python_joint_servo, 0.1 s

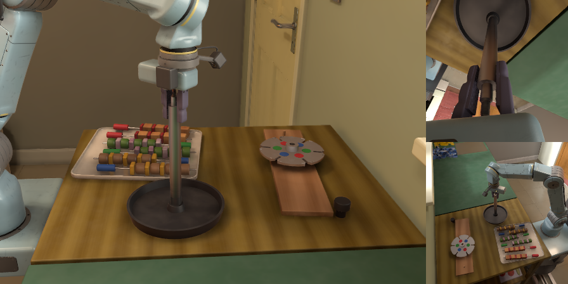R joints 0 19 -33 83 -20 97 67, 499 -195 210, 0 0 -100, 76 -65 0, 21. Torso joints 510. Base. Camera 472 -958 510, 10 90 -42, 99 -11 2
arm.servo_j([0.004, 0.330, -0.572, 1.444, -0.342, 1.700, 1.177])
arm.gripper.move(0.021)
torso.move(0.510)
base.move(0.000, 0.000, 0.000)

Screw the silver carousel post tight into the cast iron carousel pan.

arm.servo_j([-0.030, 0.334, -0.623, 1.466, -0.318, 1.680, 1.392])
arm.gripper.move(0.014)
